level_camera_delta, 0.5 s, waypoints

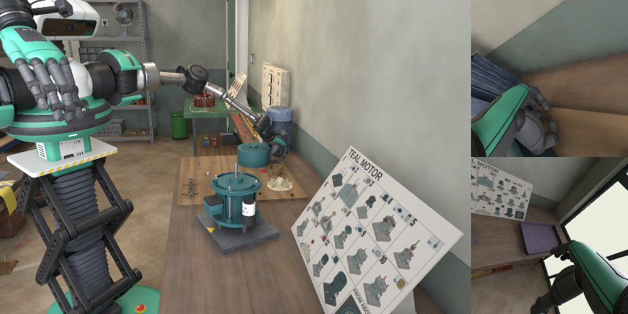R -311 115 552, 0 100 0, 80 0 -60, 96, tips 15 -12 123, 21 106 124, 4 106 125, -13 107 122, -28 104 102. L 197 528 1349, 0 100 -1, -72 -1 -69, 11, tips 18 -29 107, 17 -65 108, 7 -43 74, -10 -40 66, -22 -39 59. Base. Camera 539, 0 35 94, 100 0 0

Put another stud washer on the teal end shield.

R500500500 L500506500501500501501t500499500i500501500m500500500r500500500l500500500 B500500500
